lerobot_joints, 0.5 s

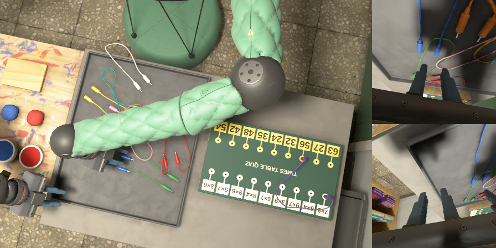R joints 100 52 -110 90 -62 53 136, 888 -290 114, 17 50 -85, -95 32 1, 26. L joints 100 3 -113 87 -93 97 -26, 768 -118 73, 16 51 -85, -95 31 0, 26. Torso joints 579. Base. Camera 801 86 1137, -13 0 -99, -1 100 0
{"right_j1.pos": 100.3, "right_j2.pos": 52.4, "right_j3.pos": -110.1, "right_j4.pos": 90.4, "right_j5.pos": -61.6, "right_j6.pos": 52.9, "right_j7.pos": 135.5, "right_grip.pos": 23, "left_j1.pos": 100.5, "left_j2.pos": 2.9, "left_j3.pos": -112.8, "left_j4.pos": 87.4, "left_j5.pos": -92.8, "left_j6.pos": 97.1, "left_j7.pos": -25.9, "left_grip.pos": 24, "t1.pos": 579.3, "forward.pos": 0.0, "left.pos": 0.0, "turn_left.pos": 0.0}

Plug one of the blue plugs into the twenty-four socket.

{"right_j1.pos": 100.0, "right_j2.pos": 52.5, "right_j3.pos": -110.1, "right_j4.pos": 90.5, "right_j5.pos": -61.9, "right_j6.pos": 52.4, "right_j7.pos": 135.3, "right_grip.pos": 23, "left_j1.pos": 100.3, "left_j2.pos": 2.9, "left_j3.pos": -112.9, "left_j4.pos": 87.4, "left_j5.pos": -93.0, "left_j6.pos": 96.9, "left_j7.pos": -25.8, "left_grip.pos": 24, "t1.pos": 579.3, "forward.pos": -0.1, "left.pos": -0.2, "turn_left.pos": 0.0}
